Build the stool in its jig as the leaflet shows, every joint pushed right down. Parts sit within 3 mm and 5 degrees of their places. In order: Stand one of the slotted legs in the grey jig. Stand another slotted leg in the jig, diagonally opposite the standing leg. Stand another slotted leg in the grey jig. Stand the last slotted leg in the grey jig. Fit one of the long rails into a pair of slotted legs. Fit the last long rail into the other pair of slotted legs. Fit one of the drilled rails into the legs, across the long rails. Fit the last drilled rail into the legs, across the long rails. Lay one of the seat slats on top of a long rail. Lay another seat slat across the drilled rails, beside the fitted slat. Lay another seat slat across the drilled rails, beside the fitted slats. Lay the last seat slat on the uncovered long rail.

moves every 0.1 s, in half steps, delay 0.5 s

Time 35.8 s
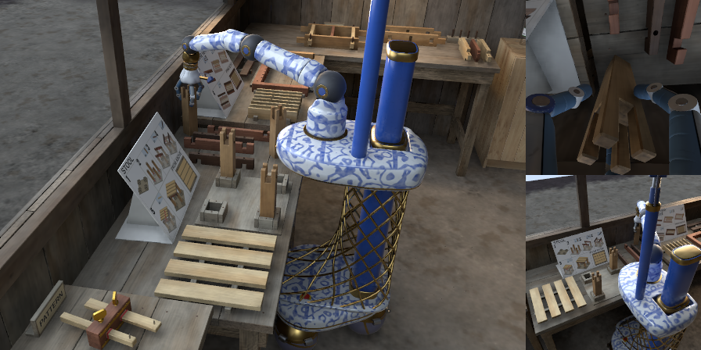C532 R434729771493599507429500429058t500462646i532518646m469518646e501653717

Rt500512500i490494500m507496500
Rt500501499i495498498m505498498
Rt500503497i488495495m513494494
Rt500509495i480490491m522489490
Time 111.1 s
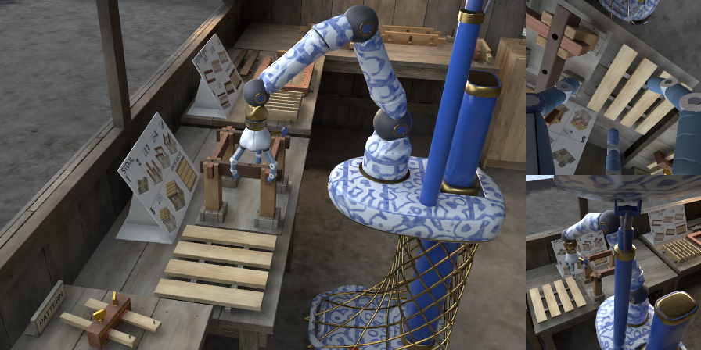C532 R506699574501600505485505401098t500443647i549528646m451528647e572594588

B497514500
B498509500
B499504500
hold
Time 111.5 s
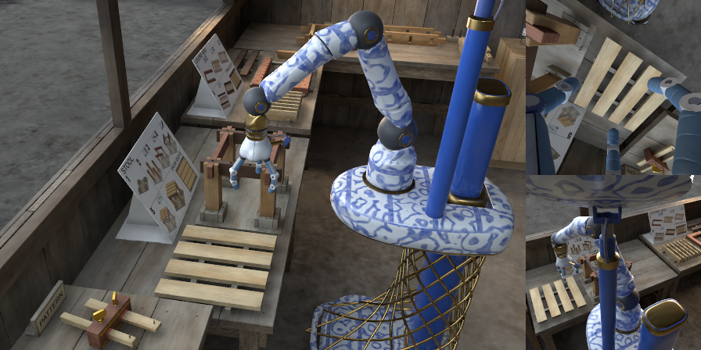C532 R507699560501600505485505401098t500443647i549528646m451528647e573594574

hold
R491512509
R480528519
R468546531498500501500
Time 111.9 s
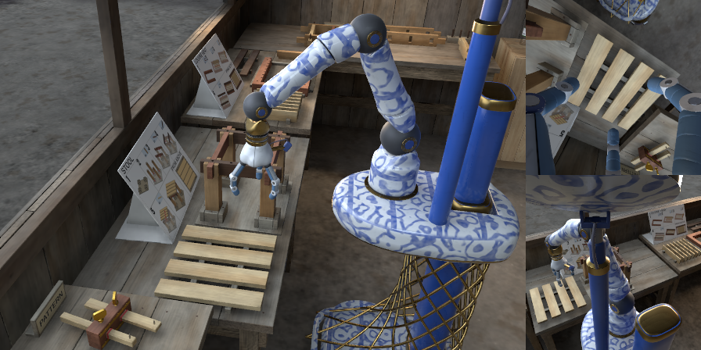C532 R507699553501600505485505401098t500443647i549528646m451528647e573594568

R459558540496500502500
R455566544
R451570546498502501500
R451572546496502502500
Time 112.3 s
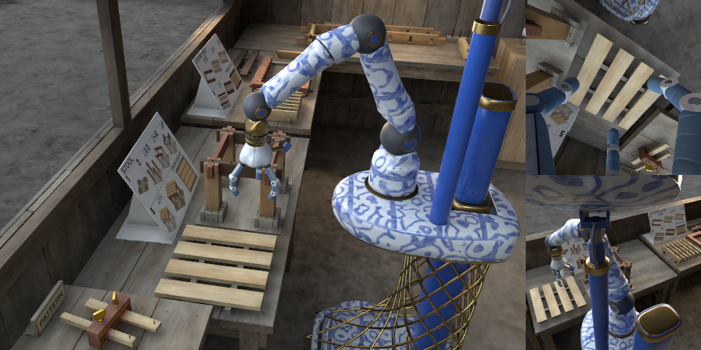C532 R506700554501600505485505401098t500443647i549528646m451528647e572595568

R455576544
R466584534
R476590523499500503500
R485590514
